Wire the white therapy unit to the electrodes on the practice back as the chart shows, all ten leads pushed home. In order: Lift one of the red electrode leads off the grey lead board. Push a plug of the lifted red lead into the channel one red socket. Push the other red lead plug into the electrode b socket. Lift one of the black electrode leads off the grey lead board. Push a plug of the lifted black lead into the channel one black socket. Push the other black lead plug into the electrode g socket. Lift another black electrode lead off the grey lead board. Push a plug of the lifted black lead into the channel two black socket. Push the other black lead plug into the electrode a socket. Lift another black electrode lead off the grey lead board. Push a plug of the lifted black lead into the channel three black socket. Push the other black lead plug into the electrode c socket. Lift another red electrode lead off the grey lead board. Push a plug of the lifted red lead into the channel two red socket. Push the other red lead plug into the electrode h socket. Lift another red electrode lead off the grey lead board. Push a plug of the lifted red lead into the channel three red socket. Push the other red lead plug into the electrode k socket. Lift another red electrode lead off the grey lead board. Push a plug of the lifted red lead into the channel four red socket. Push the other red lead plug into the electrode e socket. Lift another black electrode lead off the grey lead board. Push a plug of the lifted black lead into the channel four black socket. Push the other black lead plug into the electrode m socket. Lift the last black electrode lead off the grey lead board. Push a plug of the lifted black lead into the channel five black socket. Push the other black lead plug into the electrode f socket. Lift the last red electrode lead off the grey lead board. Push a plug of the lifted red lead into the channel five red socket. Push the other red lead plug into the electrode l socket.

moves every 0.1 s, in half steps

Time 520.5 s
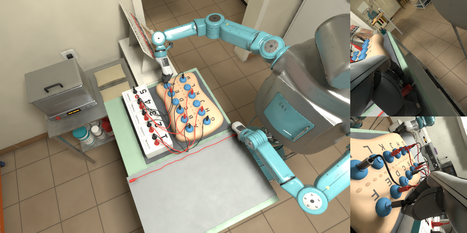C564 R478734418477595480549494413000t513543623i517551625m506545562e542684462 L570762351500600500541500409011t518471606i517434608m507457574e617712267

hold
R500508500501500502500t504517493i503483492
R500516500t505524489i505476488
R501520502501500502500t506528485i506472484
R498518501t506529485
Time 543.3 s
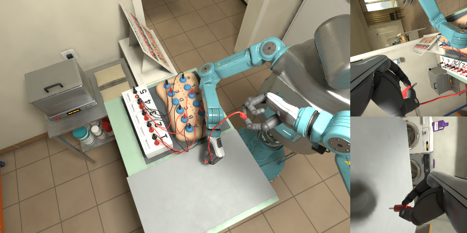C564 R528740312450578462560499420000t513535624i517556625m506544567e536718417 L540630311416554495506500400001t519465607i519444608m507456563e621649257

R474432534502502499500 L493524509499506503500
R457444547502508499500t506520492m500500497 L489534510499508503500
R441460561500512500500 L486544515499512504500
R427472572499516498500 L483550519500514506500
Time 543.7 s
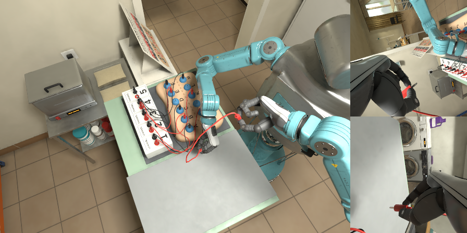C564 R519727322449578465556500417000t515535624i516556625m506544564e532711424 L538637314414552500499500400000t519465607i519443608m507456563e619655256

R422478576499516498500t504520492m500501499 L481554519500516506500
R421480576499516498500 L481558519499516504500
R421480576499518498500 L481558519499516504500
R419480577500518500500 L481558519498516507500e490542501
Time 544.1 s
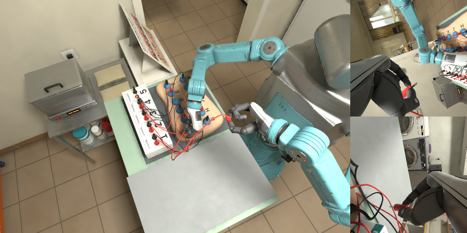C564 R503723338446579471545498411000t516535624i516556625m506545563e533705438 L533649318413548510488499401000t519465607i519443608m507456563e616665256

R419480577500516500500 L481558519498516507500
R421480576499516498500 L481560519499516504500
R421480576499518498500 L479560520499516504500
R421480576500518500500 L479558520500516506500
